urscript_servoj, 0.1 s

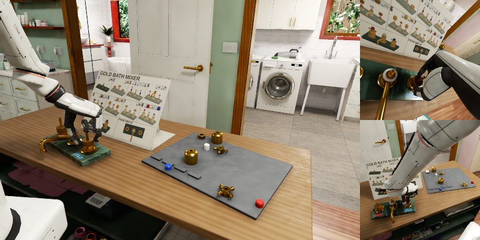R joints -16 18 124 -73 47 108, 567 24 76, 1 0 -100, 57 -82 0, 25, tips 20 34 176, 24 97 179, 9 63 99, -14 59 89, -31 58 80. Torso joints 547. Base. Camera -191 -369 464, 93 6 -36, 8 -100 2
servoj([-0.2821, 0.3216, 2.1722, -1.2731, 0.8275, 1.8799])
rq_move(209)
set_thumb([0.020, 0.034, 0.176])
set_index([0.024, 0.097, 0.179])
set_middle([0.009, 0.063, 0.099])
set_ring([-0.014, 0.059, 0.089])
set_little([-0.031, 0.058, 0.080])
set_torso([0.547])
set_base([0.000, 0.000, 0.0000])

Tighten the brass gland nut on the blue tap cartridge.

servoj([-0.2817, 0.3214, 2.1716, -1.2721, 0.8274, 1.8788])
rq_move(227)
set_thumb([0.000, 0.042, 0.176])
set_index([0.043, 0.089, 0.179])
